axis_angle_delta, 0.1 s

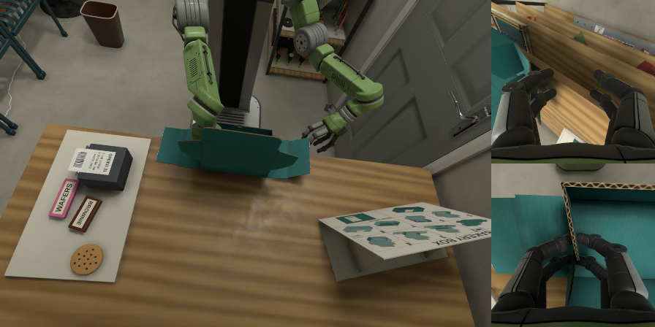R 575 -66 845, -8 0 -100, -2 100 0, 0, tips 18 -3 144, 18 11 144, -18 6 139, -18 -8 139. L 511 327 837, 32 -49 -81, -14 82 -55, 60, tips 18 38 147, 18 -37 147, -18 -36 146, -18 38 146. Base. Camera 1019 -14 1637, -44 10 -89, -5 99 13

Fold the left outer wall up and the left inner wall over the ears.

right position: -0.2 0.1 0.1; rotation: -0.06 1.00 -0.07 0.2; thumb: 0.0 0.9 -0.5; index: 0.0 -1.2 -0.4; middle: 0.0 -1.3 -0.7; ring: 0.0 1.2 -0.6
left position: 0.1 -1.2 4.0; rotation: 0.90 0.41 -0.16 12.7; gripper: 6.0; thumb: 0.0 0.0 0.0; index: 0.0 0.0 0.0; middle: 0.0 -0.4 0.0; ring: 0.0 0.0 0.0
base: 0.0 0.0 0.0
